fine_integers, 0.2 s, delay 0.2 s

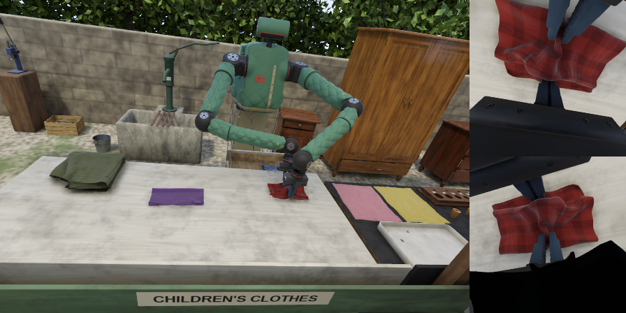R 802 63 833, 37 0 -93, 0 -100 0, 9. L 886 65 830, -4 0 -100, 0 100 0, 2. Base. Camera 1838 -406 1565, -86 14 -48, 9 99 12
80168,6278,83332,30837,-33,5961,914,88602,6468,83019,31,-30991,64,249,0,0,0

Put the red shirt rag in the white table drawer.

80071,6317,86566,30856,-31,5842,561,88505,6459,86575,21,-30894,61,0,-2,4,0
